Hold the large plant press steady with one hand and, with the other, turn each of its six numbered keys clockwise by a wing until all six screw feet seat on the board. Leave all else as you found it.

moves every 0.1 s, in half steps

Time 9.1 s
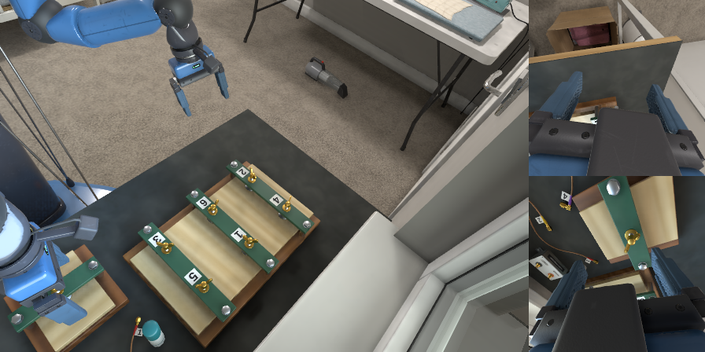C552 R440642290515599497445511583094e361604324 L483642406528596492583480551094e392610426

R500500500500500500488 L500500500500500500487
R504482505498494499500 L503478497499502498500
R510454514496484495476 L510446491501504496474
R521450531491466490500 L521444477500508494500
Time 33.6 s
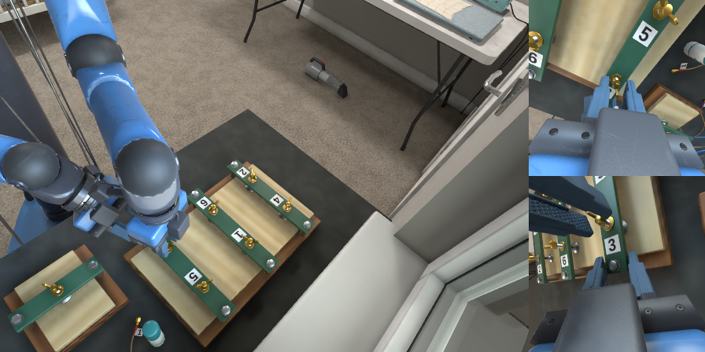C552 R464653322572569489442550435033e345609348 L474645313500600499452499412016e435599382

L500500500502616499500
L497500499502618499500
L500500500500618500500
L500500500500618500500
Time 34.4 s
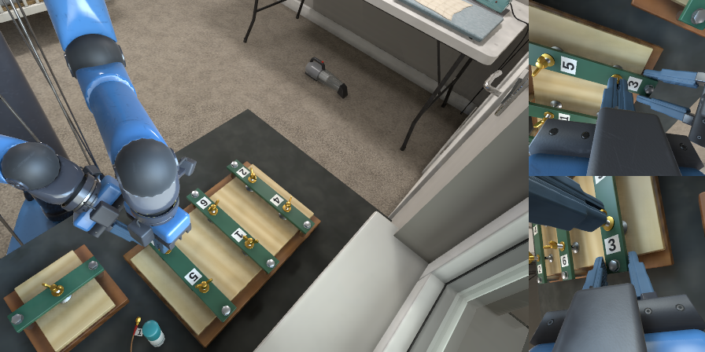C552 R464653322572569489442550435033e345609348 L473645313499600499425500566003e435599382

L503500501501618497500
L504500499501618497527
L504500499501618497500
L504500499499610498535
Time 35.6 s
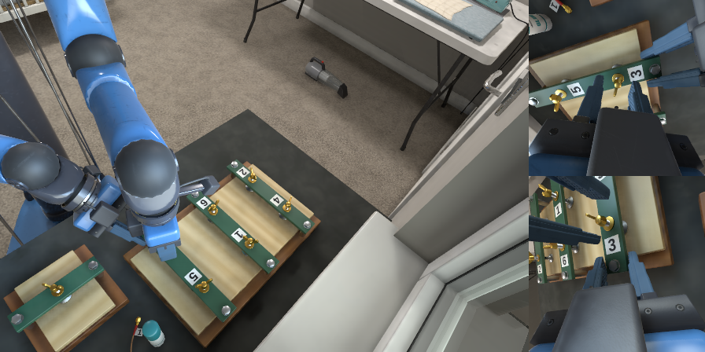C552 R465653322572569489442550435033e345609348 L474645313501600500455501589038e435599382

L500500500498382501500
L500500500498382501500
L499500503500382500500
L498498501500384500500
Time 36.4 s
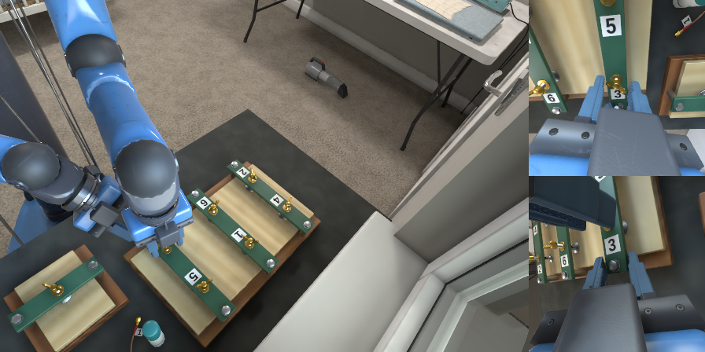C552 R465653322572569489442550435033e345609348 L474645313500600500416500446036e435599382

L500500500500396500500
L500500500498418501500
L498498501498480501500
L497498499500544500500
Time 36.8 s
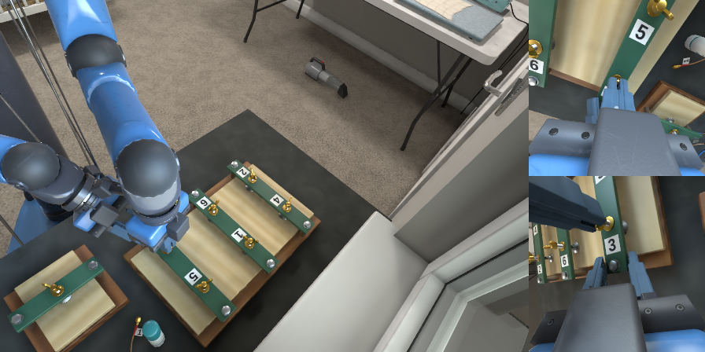C552 R465653322572569489442550435033e345609348 L474645313500600499449500414003e435599382

L497498499500584500500
L498498501500606500500
L498498501500614500500
L498498501500614500500
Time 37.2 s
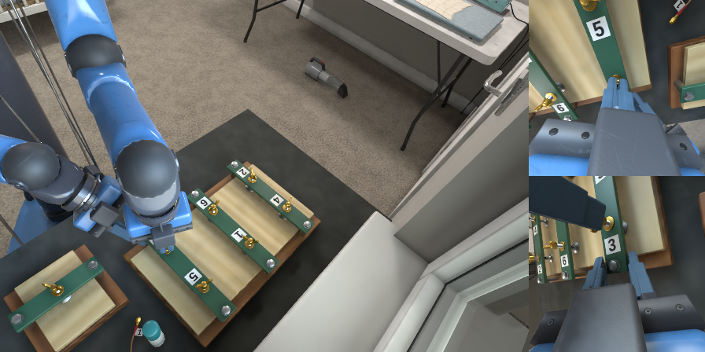C552 R465653322572569489442550435033e345609348 L473645313500600499403500475003e435599382

L500498500499614498500
L501498502499614498500
L501498502499612498500
R500500500 L503498501501612497500
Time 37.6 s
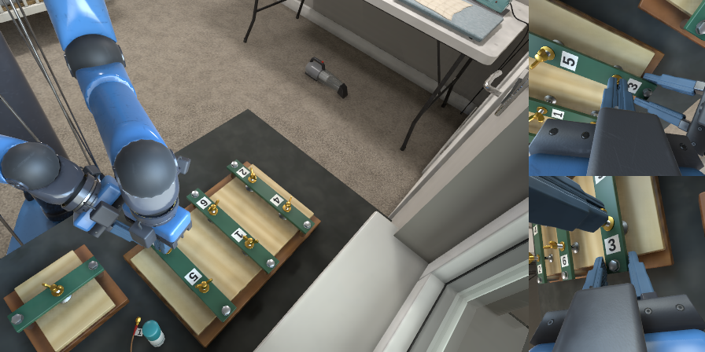C552 R465653322572569489442550435033e345609348 L473645313500600499418500557003e435599382

L503498501501612497500
L503498501501610497500
L504498499501602497500
L504498499501588497500
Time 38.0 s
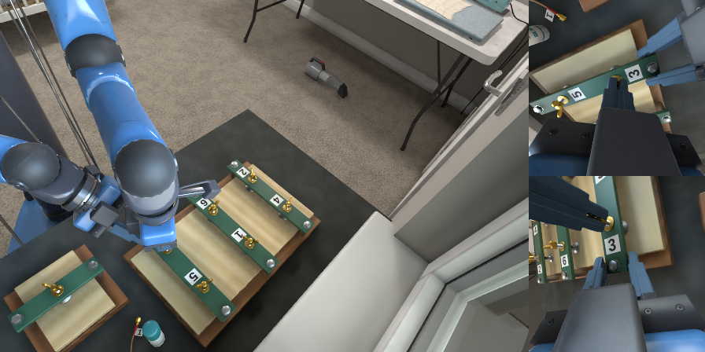C552 R465653322572569489442550435033e345609348 L473645313500600500475500597003e435600382

L504498499499572498500
L506498498499554498500
L505498497499530498500
hold
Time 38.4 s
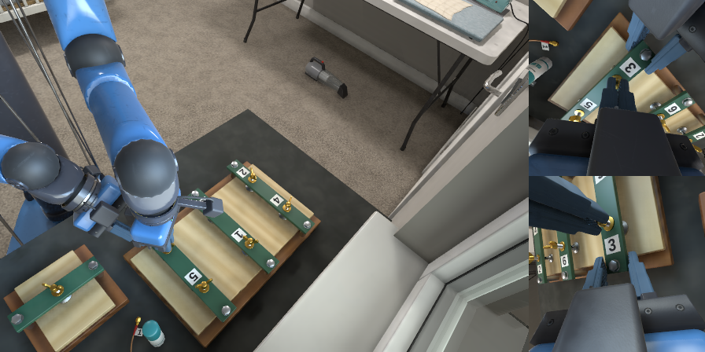C552 R465653322572569489442550435033e345609348 L473645313500600500515500599006e435599382

R500500500500500500500 L500500500500496500500
hold
hold
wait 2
L500500500500504500510
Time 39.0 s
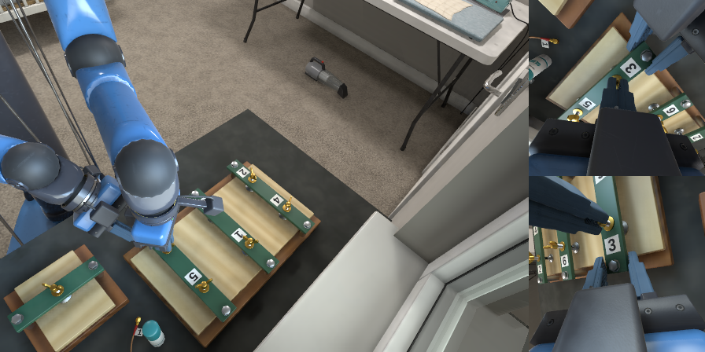C552 R465653322572569489442550435033e345609348 L473645313499600500511500599005e435599382

hold
hold
hold
L503492501500494500509
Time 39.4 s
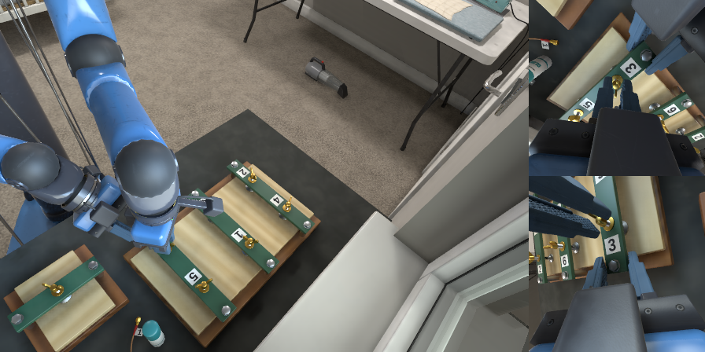C552 R465653322572569489442550435033e345609348 L473645313499600500512500599021e435600382

L507472503500474500500
L514460507499450498500
L530468514498420497500
L545480521496398498500
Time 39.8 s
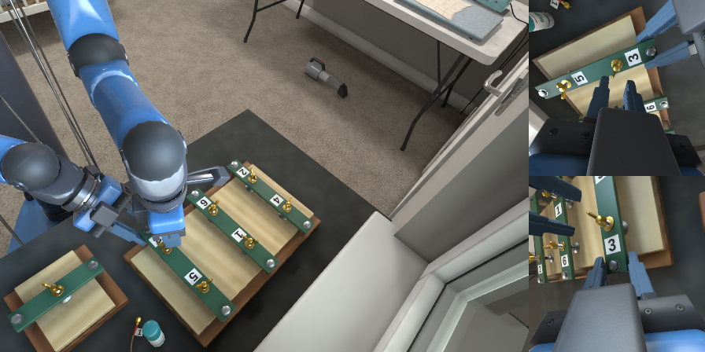C552 R465653322572569489442550435033e345609348 L478638315501600499465502594024e436599382

L553488523493390497500
L554494524493390497500
L555498526493390497500
L557498525492390498500
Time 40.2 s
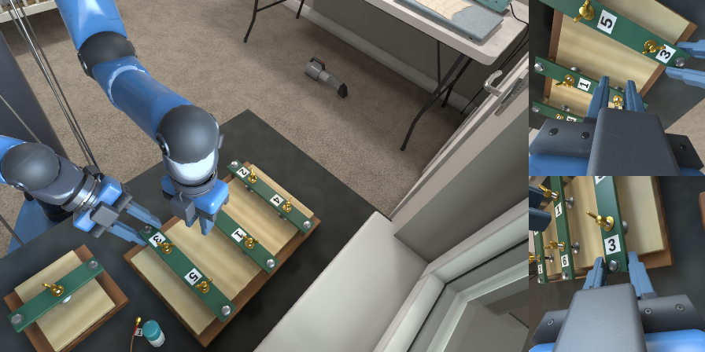C552 R465653322572569489442550435033e345609348 L488637320505600496411506546024e440599384

L557498525490390499500
L555498526488390500500
L555500526486390500500
L556500523486392500500
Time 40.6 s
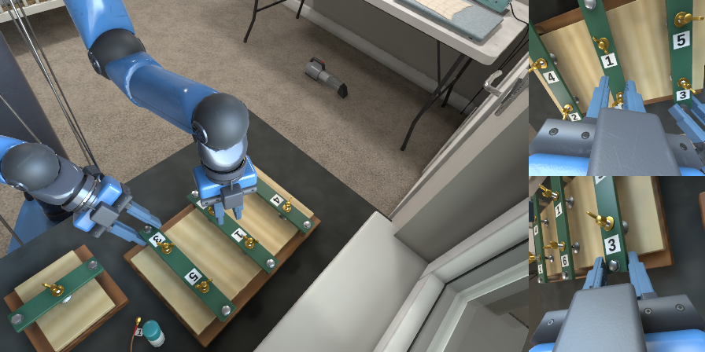C552 R465653322572569489442550436033e345609348 L502637326510599493411506455024e444599387

L554500524485392503500
L555498526483390504500
L555500526482392505500
L557500525481392503500
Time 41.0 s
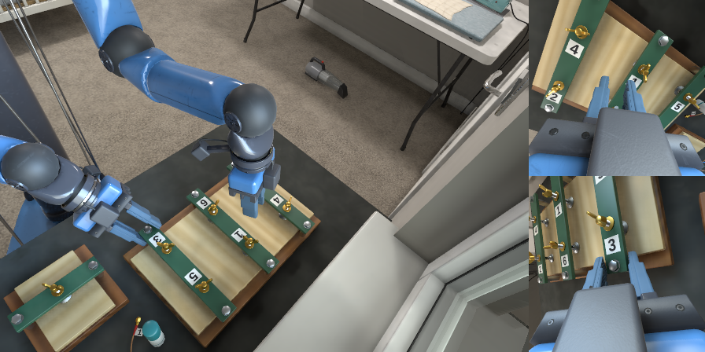C552 R465653322572569489442550436033e345609348 L515637332514598490473494404024e448598389

L557500525479392504500
L554500524478392507500
L552502525477392508500
L551508524477396508500
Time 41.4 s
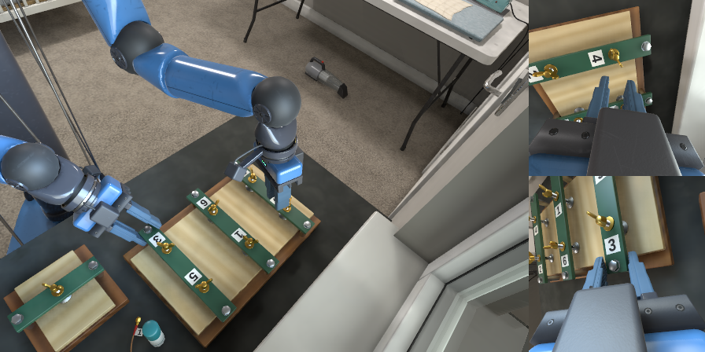C552 R465653322572569489442550436033e345609348 L527638337518597487552479417024e452597391

L545514521478404507500
L534522516483422507500
L518532510488448503500
L507530503492472503500
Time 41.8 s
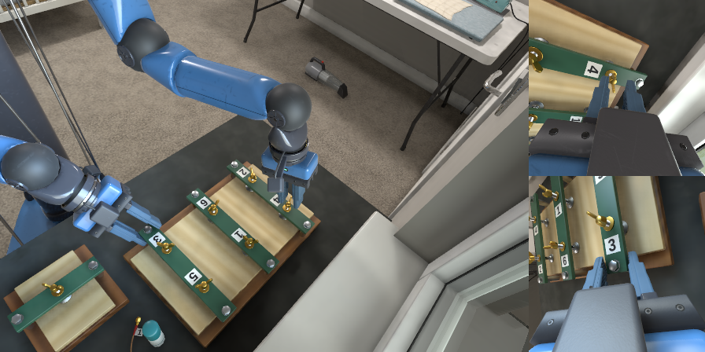C552 R465653322572569489442550436033e345609348 L533644340521597486586475456024e455596392

L500518500497488502500
hold
hold
L497498502505522497476
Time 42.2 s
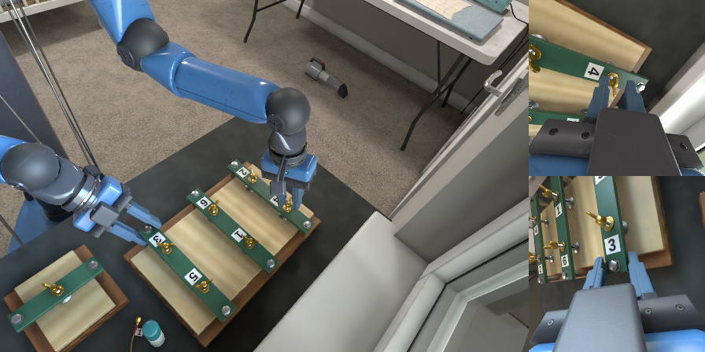C552 R465653322572569489442550436033e345609348 L533645340521597485587475457024e455596392

L498498504511546491500
L499498503517576486500
L500498500523600485500
L498500501526610485500
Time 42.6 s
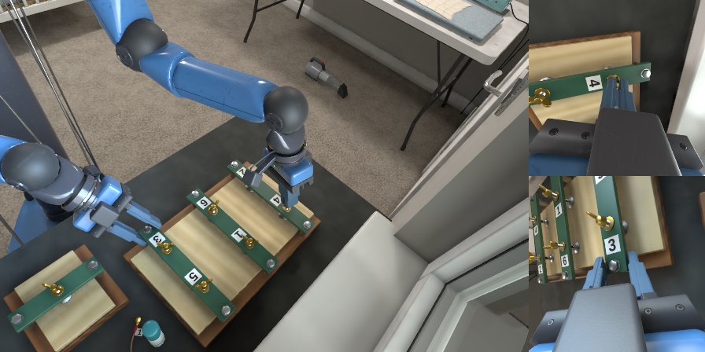C552 R465653322572569489442550436033e345609348 L533645340522596486551476417004e454596393

L498502501525614484500
L498502501525614484500
L498504501527614482500
L498504501527614482500
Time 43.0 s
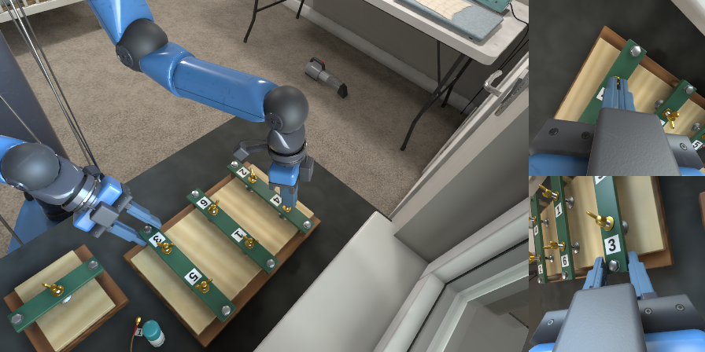C552 R465653322572569489442550436033e345609348 L533644340522596486457497410003e454596393

L498504501525614484500
L498504501526614485500
L499504503528614484500
L499504503527614482500
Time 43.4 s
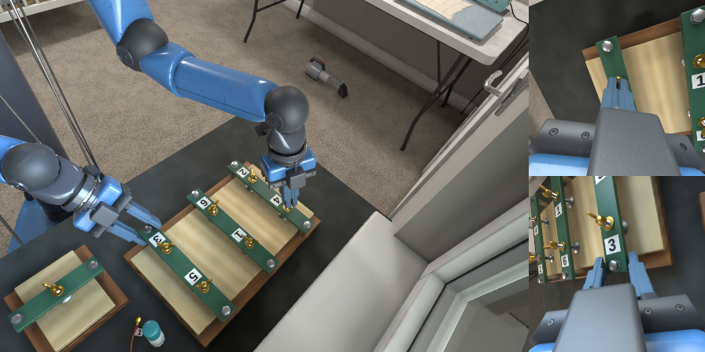C552 R465653322572569489442550436033e345609348 L533644340521597485405517476004e454596393

L499504503527614482526
L499502503527614482500
L499502503525606484534
L499500503517566489500
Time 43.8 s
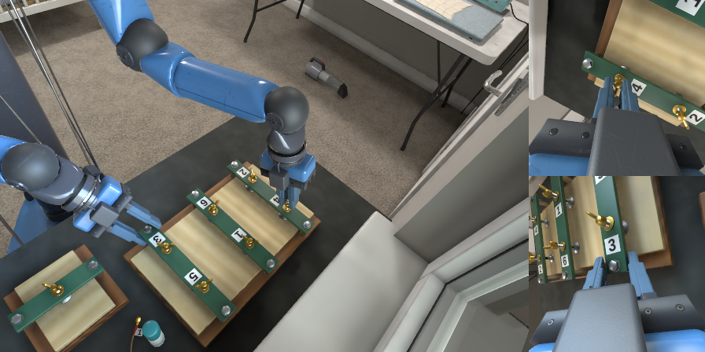C552 R465653322572569489442550436033e345609348 L533645340521597485416526548013e454596393

L500500500
hold
L500498500498492501500
L500498500490452507500
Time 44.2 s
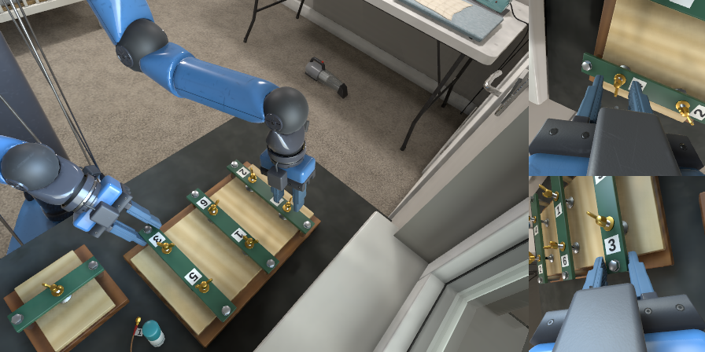C552 R465653322572569489442550436033e345609348 L533645340521597486418526551038e454596393

L500500500480408513500
L500500500474390515500
L501500502474388515500
L500500500475386516500
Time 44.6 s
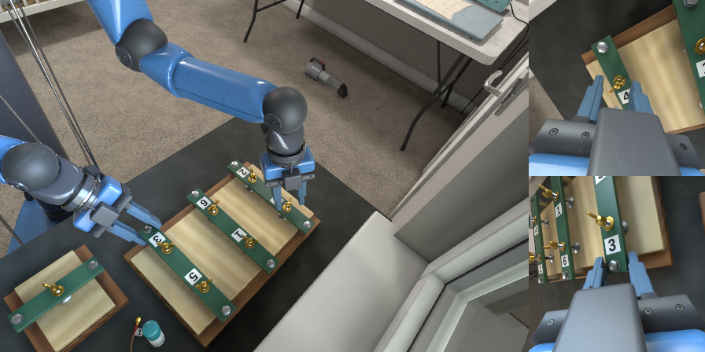C552 R465653322572569489442550436033e345609348 L533645340522596486406517470038e454597393

L500500500474386519500
L500498500473388518500
L500498500475386516500
L500500500475386516500
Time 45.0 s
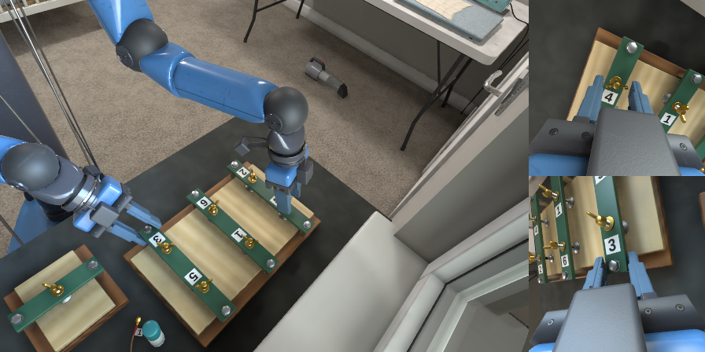C552 R465653322572569489442550436033e345609348 L533645340522597486462495408038e454596393

L500500500475386516462
L500500500475386516500
L500500500475390516500
L500500500477400515500
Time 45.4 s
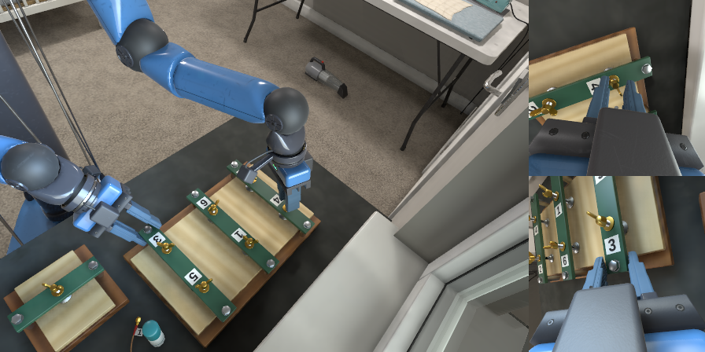C552 R465653322572569489442550436033e345609348 L533645340522597486544478413013e454596393

L498498501482422512500
L499500503497482502500
L499498503510542493500
L498500501517580486500
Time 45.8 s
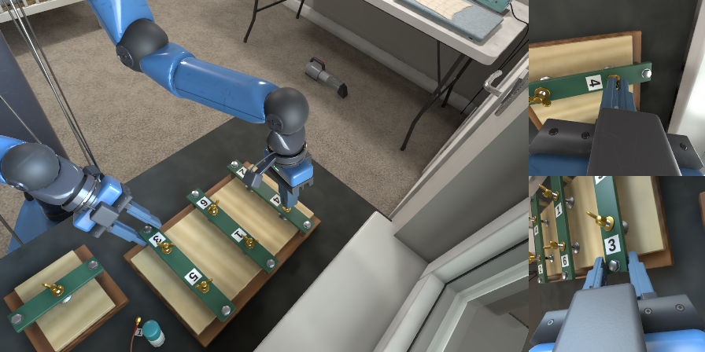C552 R465653322572569489442550436033e345609348 L533645340521597486551477417004e454596392

L500500500521600484500
L500502500523608485500
L500502500525610484500
L501502502525610484500
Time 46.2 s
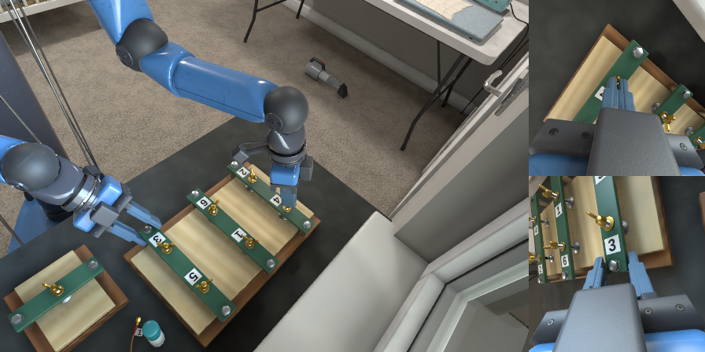C552 R465653322572569489442550436033e345609348 L533644340522597486465494407003e454596393

L501504502525610484500
L500504500525610484500
L500504500525610484500
L500502500525610484500
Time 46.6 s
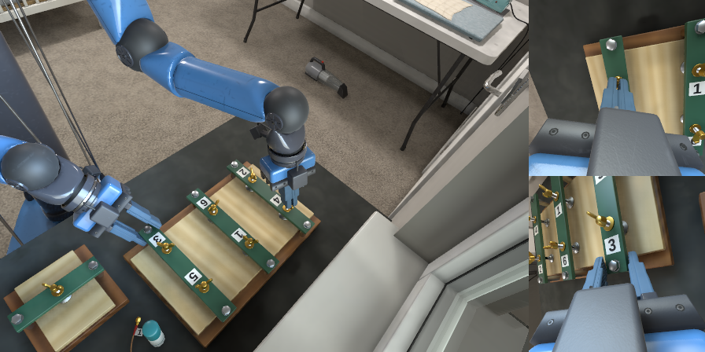C552 R465653322572569489442550436033e345609348 L533645340521597485408515464004e454596393

L501502502523604485500
L501502502518574488500
L500500500512544492500
L500500500508530495500
